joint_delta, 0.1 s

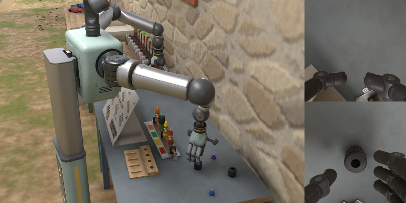R joints 91 60 -122 113 -61 -11 -71, 417 -332 66, 0 0 -100, -86 -50 0, 50, tips 0 -35 145, 23 33 146, 0 33 146, -23 33 146. L joints 112 47 -128 93 -67 13 -97, 559 344 199, 1 0 -100, 63 -77 1, 20, tips 0 20 129, 23 -102 129, 0 -18 130, -23 -102 129. Torso joints 856. Base. Camera -346 -1374 1006, 40 80 -45, 89 -45 0

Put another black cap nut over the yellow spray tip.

R481491498475517503485501t500500500i500500500m500500500r500500500 L500500500499500500500501t500500500i500500500m500500500r500500500 B500500500
